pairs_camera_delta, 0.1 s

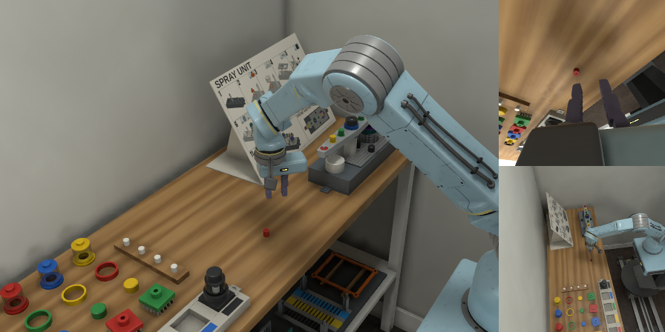R 49 59 1230, 4 84 54, 98 -14 14, 24. Base. Camera 807, -4 -85 -53

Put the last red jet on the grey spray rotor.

position x=-17 y=+42 z=+1 rotation rx=-0.2 ry=-1.1 rz=-0.2 | base forward=+0 left=+0 turn_left=+0.0
